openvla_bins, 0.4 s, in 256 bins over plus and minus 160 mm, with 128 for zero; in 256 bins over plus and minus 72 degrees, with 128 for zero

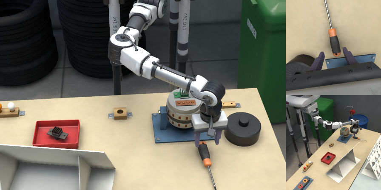R 222 162 1610, 1 75 67, -99 12 -11, 60. Base. Camera 1261, 0 -74 -67

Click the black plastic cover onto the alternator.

189 80 136 128 131 131 138 128 128 128
